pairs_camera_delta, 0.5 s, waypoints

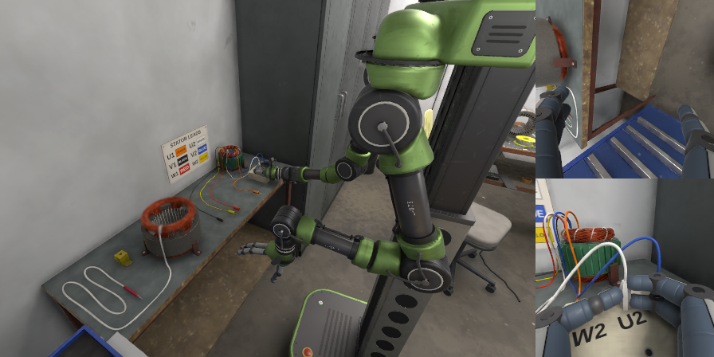R -53 -79 1465, -64 -38 66, 76 -40 51, 4, tips 0 -10 127, 12 11 130, -12 11 130. L -32 288 870, -60 52 62, 71 70 10, 126, tips 0 75 145, 12 -74 147, -12 -74 147. Base. Camera 1578, 0 -85 -53

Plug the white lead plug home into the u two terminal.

R: position x=+0 y=-2 z=-1 rotation rx=+0.6 ry=-0.3 rz=+0.4 grip=+6 thumb thumb_x=+0 thumb_y=-4 thumb_z=+0 index index_x=+0 index_y=+4 index_z=+0 middle middle_x=+0 middle_y=+4 middle_z=+0 | L: position x=+0 y=+0 z=+0 rotation rx=+0.1 ry=+0.0 rz=+0.0 | base forward=+0 left=+0 turn_left=+0.0
